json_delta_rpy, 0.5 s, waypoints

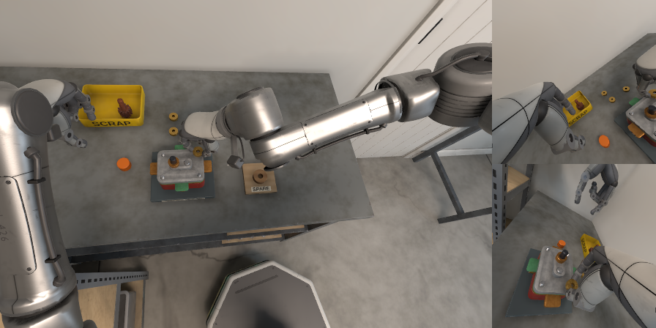R 597 151 951, -1 0 -100, 62 79 -1, 6, tips 16 37 133, 17 72 134, 7 47 72, -11 44 63. L 656 361 1049, -2 -10 -99, -94 33 -1, 29, tips 13 -20 134, 16 -82 136, 7 -47 80, -11 -44 71. Base. Camera 329 208 1506, 33 -26 -91, -32 -93 15

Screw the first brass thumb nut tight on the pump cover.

{"right": {"position": {"x": 1.4, "y": 2.7, "z": 1.6}, "rotation": {"roll": 0.2, "pitch": -0.7, "yaw": -28.3}, "grip": 0.00, "thumb": {"thumb_x": 8.4, "thumb_y": 51.5, "thumb_z": -34.3}, "index": {"index_x": 11.9, "index_y": -54.6, "index_z": -36.1}, "middle": {"middle_x": 0.0, "middle_y": 1.1, "middle_z": -3.9}, "ring": {"ring_x": -0.5, "ring_y": 2.3, "ring_z": -2.9}}, "left": {"position": {"x": 0.2, "y": 0.5, "z": -0.3}, "thumb": {"thumb_x": 0.2, "thumb_y": 0.7, "thumb_z": 0.0}, "index": {"index_x": -0.1, "index_y": 0.0, "index_z": 0.0}, "middle": {"middle_x": 0.0, "middle_y": -0.2, "middle_z": -0.3}, "ring": {"ring_x": 0.0, "ring_y": -0.2, "ring_z": -0.6}}, "base": {"forward": 0.1, "left": -0.2, "turn_left": 0.0}}
